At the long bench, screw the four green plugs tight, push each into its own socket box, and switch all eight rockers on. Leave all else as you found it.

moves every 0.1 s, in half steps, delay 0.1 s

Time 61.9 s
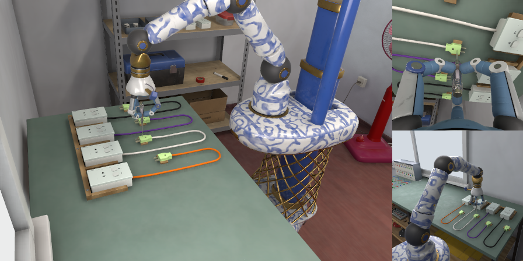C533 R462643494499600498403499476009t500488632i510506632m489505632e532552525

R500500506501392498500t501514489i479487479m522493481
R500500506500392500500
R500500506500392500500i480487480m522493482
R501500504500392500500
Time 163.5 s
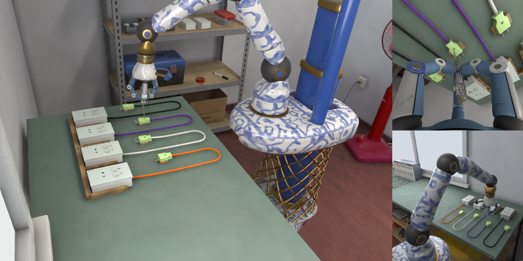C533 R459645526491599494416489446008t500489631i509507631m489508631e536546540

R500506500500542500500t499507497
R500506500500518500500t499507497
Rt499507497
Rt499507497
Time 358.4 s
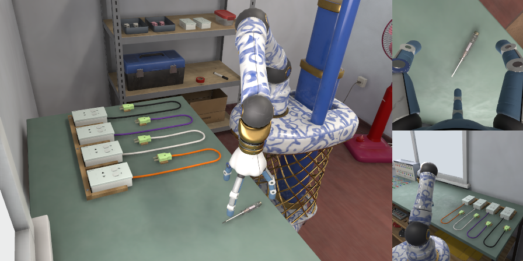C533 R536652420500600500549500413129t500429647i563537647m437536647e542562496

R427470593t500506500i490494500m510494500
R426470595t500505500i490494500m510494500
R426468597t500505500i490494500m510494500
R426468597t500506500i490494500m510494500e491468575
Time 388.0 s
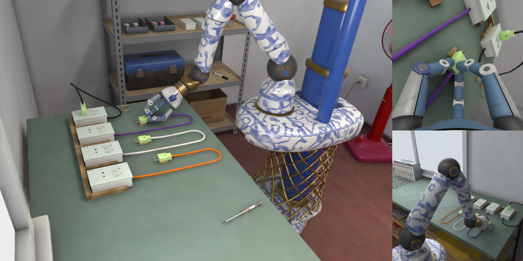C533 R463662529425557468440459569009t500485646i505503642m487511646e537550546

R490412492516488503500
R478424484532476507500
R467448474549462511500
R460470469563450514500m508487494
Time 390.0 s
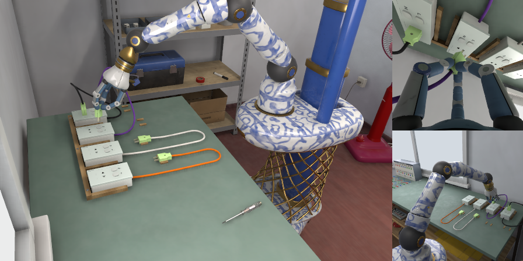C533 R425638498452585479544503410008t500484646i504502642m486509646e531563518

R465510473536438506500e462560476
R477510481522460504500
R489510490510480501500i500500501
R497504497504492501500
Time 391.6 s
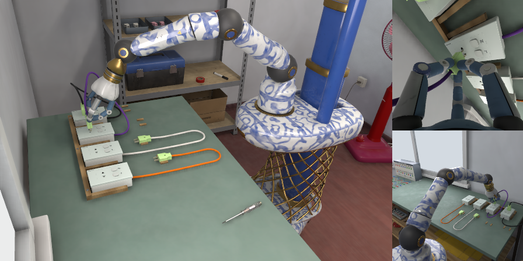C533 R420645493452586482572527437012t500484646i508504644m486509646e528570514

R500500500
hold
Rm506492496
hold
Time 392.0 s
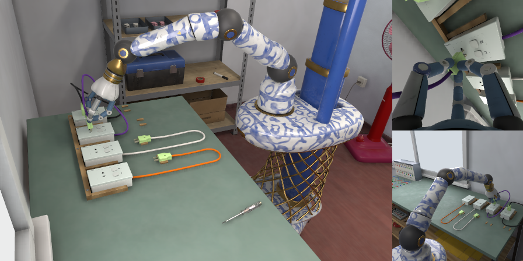C533 R420645493452586482572527437011t500484646i506504643m486510646e528570514

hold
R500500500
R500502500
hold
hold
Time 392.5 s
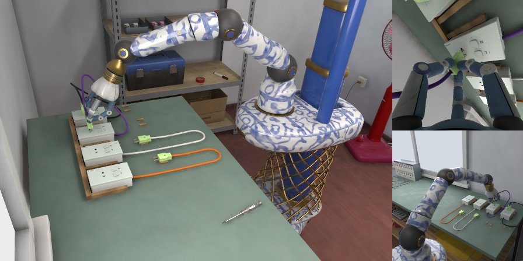C533 R420646493452586482572527437011t500484646i506504643m486510646e528570514

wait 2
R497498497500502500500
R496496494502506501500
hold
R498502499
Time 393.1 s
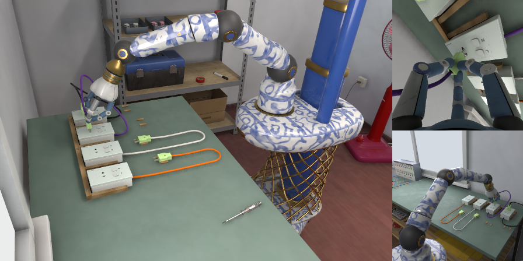C533 R419645492451586484571528435011t500484646i506504643m486510646e528571512

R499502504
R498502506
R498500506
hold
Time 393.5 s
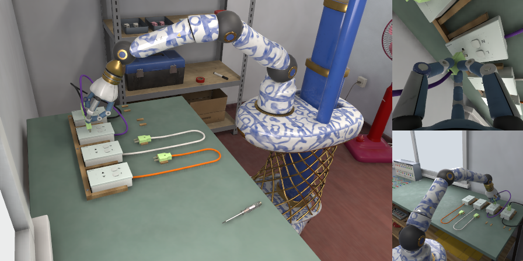C533 R419646493451586484571528435011t500484646i506504643m486510646e527572513

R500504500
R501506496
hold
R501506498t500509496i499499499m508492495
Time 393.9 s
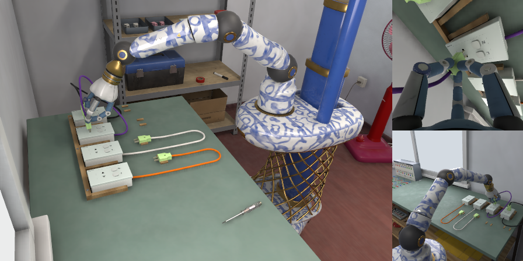C533 R419646493451586484571528435011t500484646i506504643m485509646e527572513

Rt500510495i497498498m510491494
Rt500511495i496498498m511490494
Rt500512494i495497497m513488492
Rt499513494i494497497m515487491
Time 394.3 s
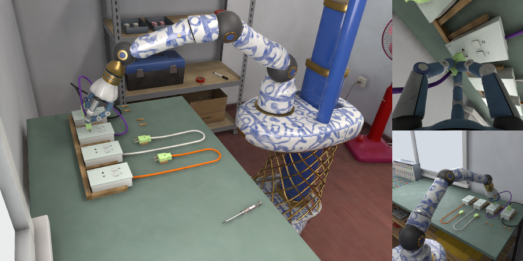C533 R419646493451585484571528435009t500485646i504502641m485509646e527572513

R500502500
R500498500498498499500m514487491
R501492498
R500486500499496497500t499511495i498499499m512489493
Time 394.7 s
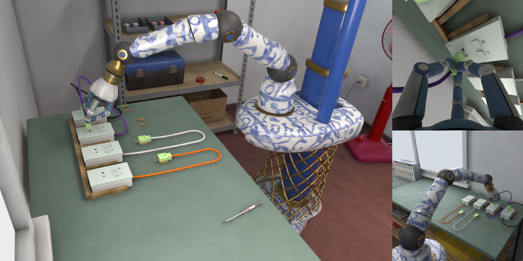C533 R419646493451586483571527435008t500485646i503502641m485509646e527571513

R501484498499494497500t499509495i501501500m509490494
R498490499m510490494
R500494500
Rt499509496
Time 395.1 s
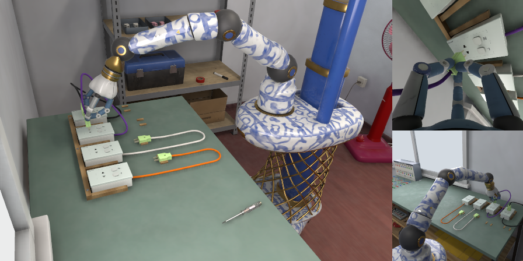C533 R419643493453586481573526437008t500485646i504502641m486509646e527571514

hold
Rt499507497i503501502m508490495
Rm507492496
Rt500507497
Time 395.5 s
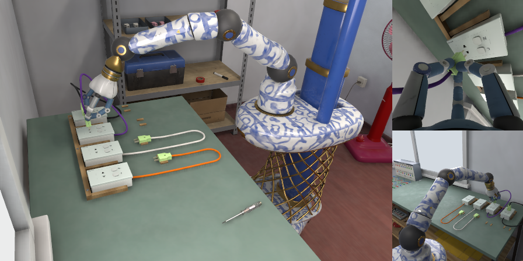C533 R419643493453586481573526437010t500485646i506503642m486510646e527571514

hold
hold
R502508501494496506500
R504514501489492513500
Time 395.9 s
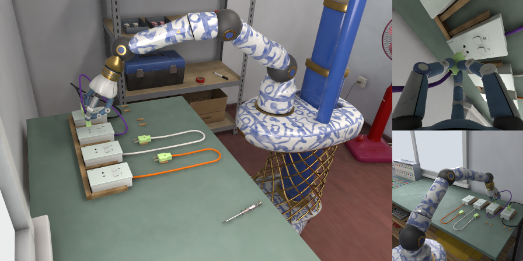C533 R419644493452585479573526437011t500485646i506503643m486510646e527570515

R503514503
R501512503496498505500
hold
R500502500500500500500
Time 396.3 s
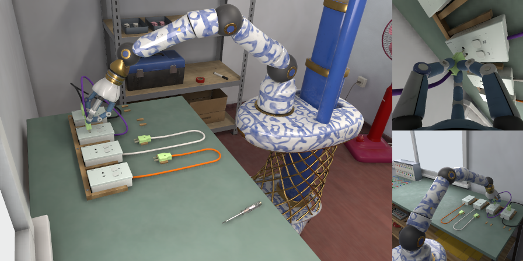C533 R419646493448581474574528438011t500485646i507503643m486510646e528568518

hold
hold
Rt500508496i499500499m509491494
Rt499510495i496498497m511489493
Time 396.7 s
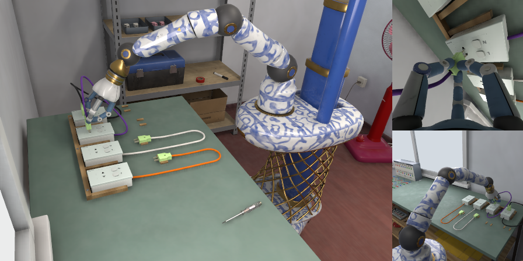C533 R419646493448582475573528438010t500485646i506503643m486510646e528568518

Rt499511495i495497497m512488492
R500504500t499511495i495497497m514487491
Rt499512494i495498497m515486490
Rt499512494m514486491
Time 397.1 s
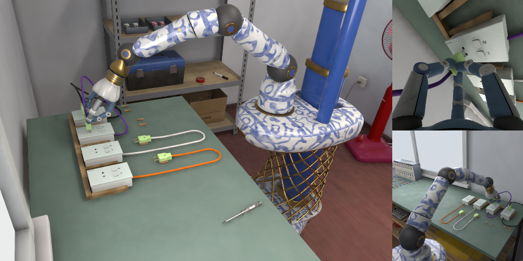C533 R419646493448582475574528438008t500485646i504502641m485509646e528568518

Rt499512494
Rt499512494i496498498
R500502500
R501500503
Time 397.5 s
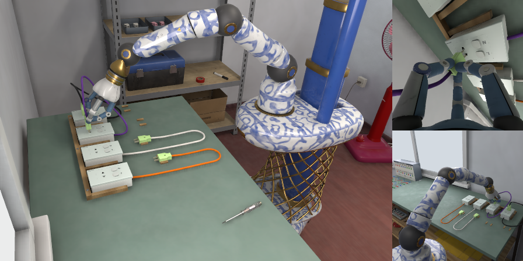C533 R419646493448582475574528438008t500485646i503502641m485509646e528568518

R501498503
hold
R500500500t499508496i502501501m510490493
R499502502t499508496m510490494
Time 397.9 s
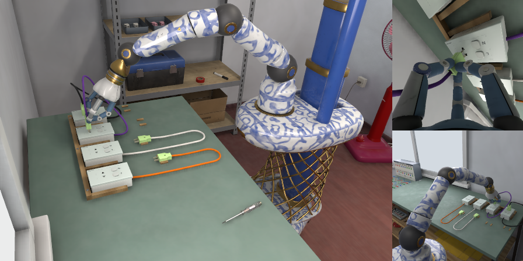C533 R419646493448582475574528438008t500485646i503502641m485509646e528568518

R499502504t499509496m511489493
R498502506t499507497m509492495
R498502506t499508496i499500500m510491494
R499506502t499510496i498499499m513490493
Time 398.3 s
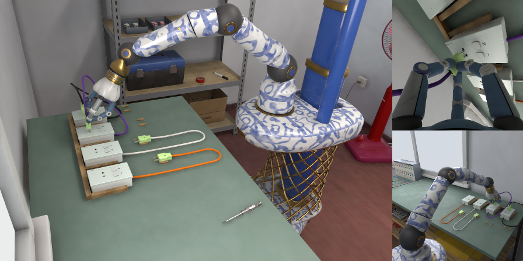C533 R419646494448582475574528438010t500485646i505503642m485509646e528568518

R501508498t499511495i496498498m515488491
R501508496t499511495i495497497m516487491
Rt499511494i496497497m516487490
Rt499511494
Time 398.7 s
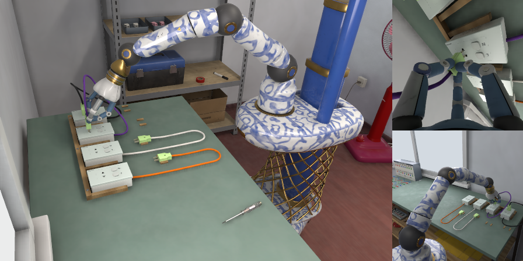C533 R419647494448581475573528438008t500486646i503502641m485509647e528568518

R498508499t499511494
R498506499501498498500
R498502499501494498500
R499498502500490500500
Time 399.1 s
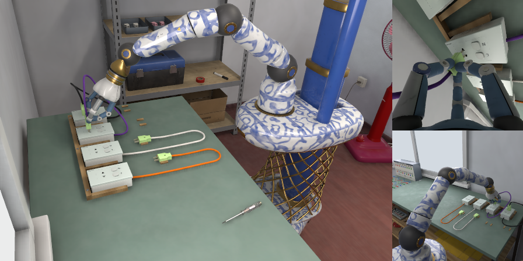C533 R419646494448582474575528439008t500485645i503502641m485509646e527568518

R502496501
R503498499t499509496i499500499m514489491
R503500497t499508497i501502501m511490493
R502502501t499508497m512489493
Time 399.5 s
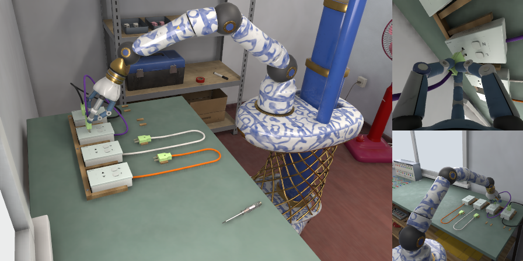C533 R420646494449581472576528442008t500485646i504502641m486510646e527567520

R499502502t499508497
R499502504t500506498i503501502m508492496
R498502506i502500501m508491495
R498502506t499508497i500499500m510490494
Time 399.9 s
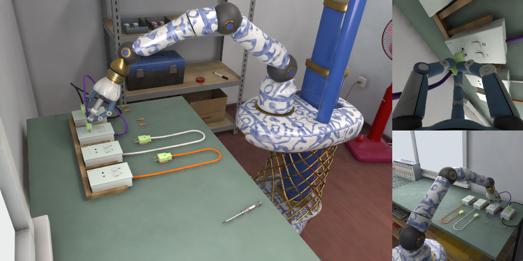C533 R420646494449581472576528442010t500485647i505504643m485510647e527567520

R499506502t499509496i497498498m512489493
R501510498t499510495i496497497m514489492
Rt499511495i495497497m515488491
Rt499512494i495497497m516487490
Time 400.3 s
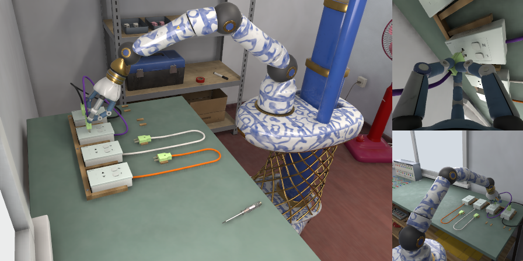C533 R420646494449581472576528442008t500485646i503502641m485509647e527567520

Rt499512494i496498498
Rt499512494
Rt499511494
hold
hold
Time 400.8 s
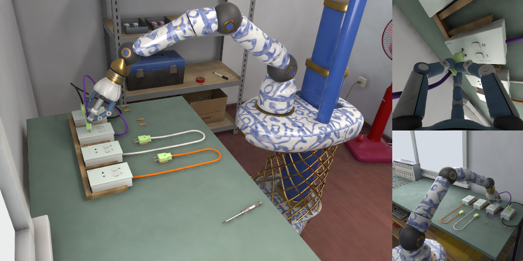C533 R420646494449581472576528442008t500485646i503501641m485509647e527567520

hold
R500502500
R500498500
R502496501501500498500
R504496501t499509496i498500499m514489492
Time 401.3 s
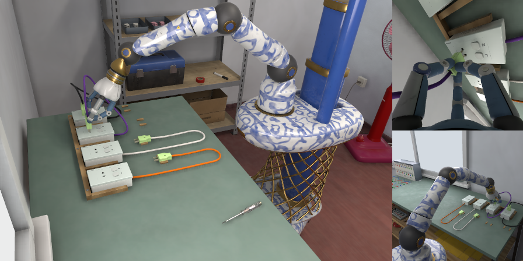C533 R420646494449581472576528442008t500485646i503501641m485509647e527567520

R504498501t499507497i501501500m511491493
R501502503t499508497m512490493
R499502504t499508497i500501500
R499502504t499507497i502501501m509491494
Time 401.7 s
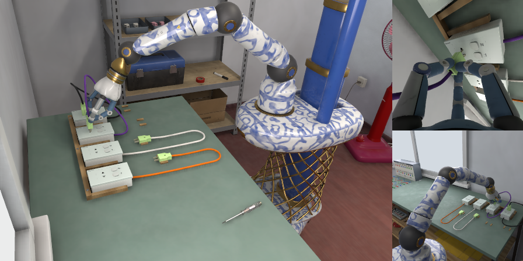C533 R420646494449582472576528442008t500485646i504502641m486510646e527567520

R498502506t500505497i503502502m508492495
R498502506t500506497m508491495
R499506502t499507497i500499500m510490494
R501508498t500506498i501500501m508492496
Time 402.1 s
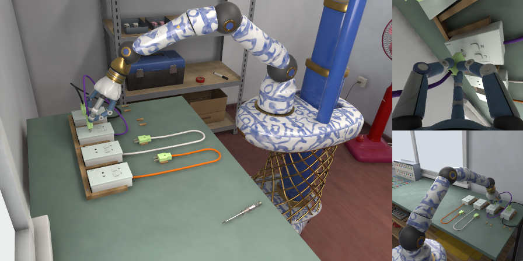C533 R420646495449582472576528442011t500484646i506504643m486510646e527567520

R501508496t500507497i499499499m509491494
Rt499509497i498499499m511491494
Rt499510496i496498498m512490493
Rt499511495i495498497m513489492
Rt499512494i495497496m514488491
Rt499512494m515487491
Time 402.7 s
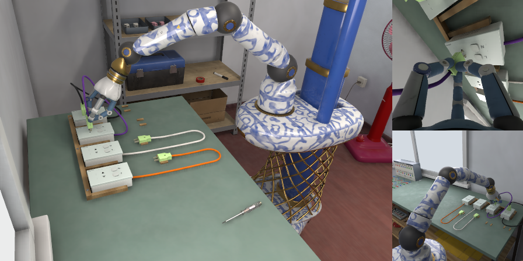C533 R420646495449581472576528442008t500485646i503502641m486509646e527567520

R499504497t499512494
R499502496t499512494i497498498m515487490
R500496494502504501500
R501488490502506501500
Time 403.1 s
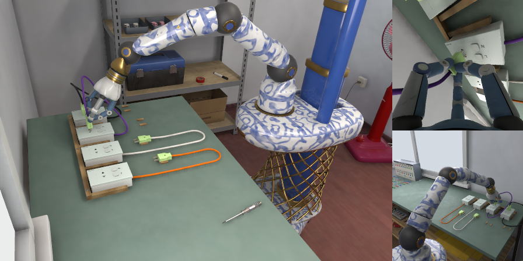C533 R420646495449582473576528441007t500485646i502501640m486509646e528567519

R501486490502506501500t499510496i500500501m513488492
R500488494501506503500t499508496i503501502m510490493
Rt499509496
R500496500500502500500t499509496i502501501
